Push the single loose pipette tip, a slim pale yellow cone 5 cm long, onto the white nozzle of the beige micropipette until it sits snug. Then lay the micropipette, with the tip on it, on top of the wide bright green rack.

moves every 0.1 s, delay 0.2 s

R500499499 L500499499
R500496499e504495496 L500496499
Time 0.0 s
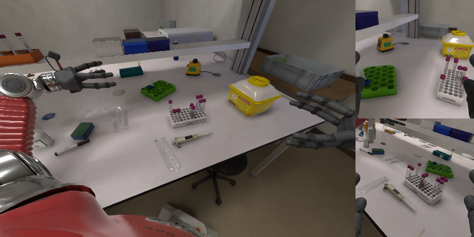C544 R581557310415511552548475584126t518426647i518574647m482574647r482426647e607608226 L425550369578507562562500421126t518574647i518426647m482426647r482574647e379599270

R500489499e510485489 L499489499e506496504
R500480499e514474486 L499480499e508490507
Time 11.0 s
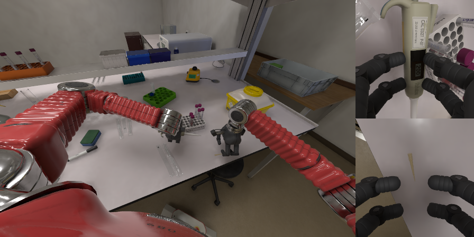C544 R555627330500600500487500599028t518478630i518522630m482522630r482478630e604582265 L496618347509585552514447584019t518517646i518482646m482483646r482517646e412559338

hold
R499498500
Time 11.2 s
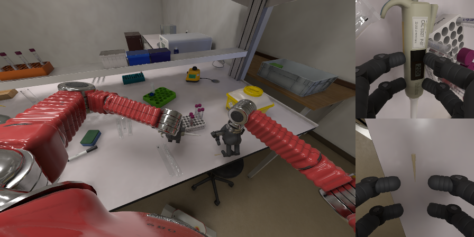C544 R555628330500600500481500598028t518478630i518522630m482522630r482478630e604582265 L496618347509585552514447584019t518517646i518482646m482483646r482517646e412559338

hold
hold
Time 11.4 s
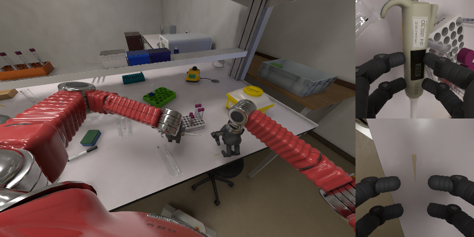C544 R555628330500600500480500598028t518478630i518522630m482522630r482478630e604582265 L496618347509585552514447584019t518517646i518482646m482483646r482517646e412559338

hold
R499510498500499500500t500505500i500497500m500497500r500503500
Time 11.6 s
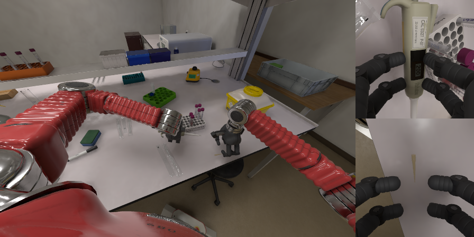C544 R554627330500600500481500598028t518478630i518522630m482522630r482478630e604582266 L496618347509585552514447584019t518517646i518482646m482483646r482517646e412559338

R499521498t500503499i500497499m500497499r500503499
R499528498500499500500t500509496i500487494m500487494r500513494
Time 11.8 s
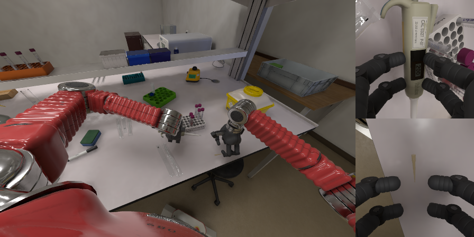C544 R554629330500600500480500598027t518479631i518522630m482522630r482479630e604583265 L496618347509585552514447584019t518517646i518482646m482483646r482517646e412559338

R499526499t500501500i500498500m500498500r500502500e498507496
R499522499t500502500i500495499m500495499r500505499
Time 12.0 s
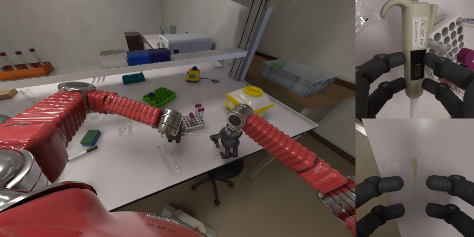C544 R554635330500600500480500598019t518482629i518517629m482517629r482483629e603585264 L496618347509585552514447584019t518517646i518482646m482483646r482517646e412559338

R500515500t500508496i500487494m500487494r500513494
R499508499t500498501i500501502m500501502r500499502
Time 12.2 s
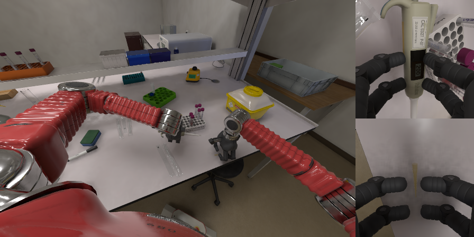C544 R554640329500600500479500598015t518484629i518515629m482515629r482485629e603586263 L496618347509585552514447584019t518517646i518482646m482483646r482517646e412559338

Rt500497502i500506503m500506503r500494503
Ri500510506
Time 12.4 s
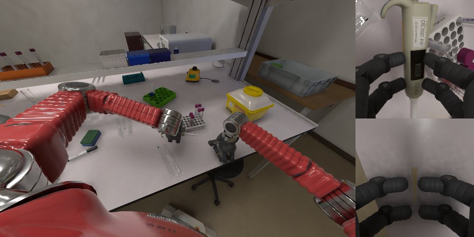C544 R554643329500600500479500598003t518488627i518508625m482508626r482492626e602587263 L496618347509585552514447584019t518517646i518482646m482483646r482517646e412559338

Ri500508504r500495502
Ri500503501
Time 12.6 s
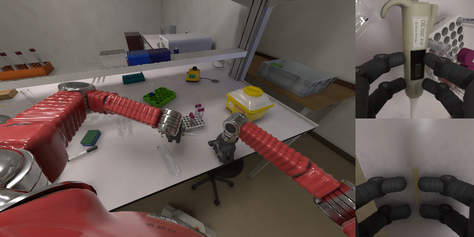C544 R554643329500600500479500598016t518483630i518515630m482516630r482485630e602587263 L496618347509585552514447584019t518517646i518482646m482483646r482517646e412559338

R500498500500499500500
R500499502500497500500
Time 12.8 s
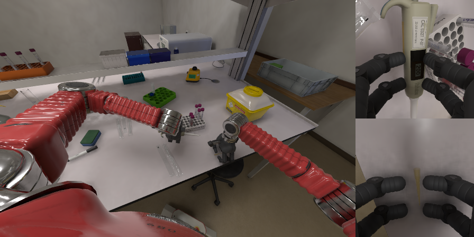C544 R554643329500600500479500598018t518483630i518517631m482517630r482483630e602587263 L496618347509585552514447584019t518517646i518482646m482483646r482517646e412559338

R499499504500495500500i500499500
R499498503
